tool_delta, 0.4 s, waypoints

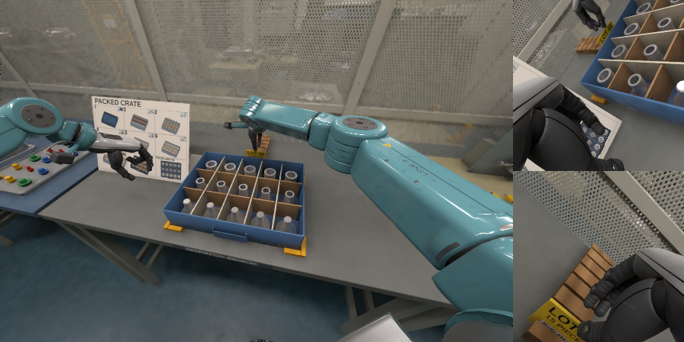R -2 390 600, 1 100 5, 20 -5 98, 15, tips 15 32 124, 24 62 125, 6 62 125. L -342 333 375, 0 100 0, -63 0 -78, 20, tips 15 -22 124, 15 -71 125, 7 -43 74. Base. Head -18 41. Camera 1350, 0 66 75, 100 0 0

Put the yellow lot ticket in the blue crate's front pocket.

R500500524500499500501t500499500i500501500m500500500 L500500500499500500499t500500500i500501500m500500500 B500500500 E500500
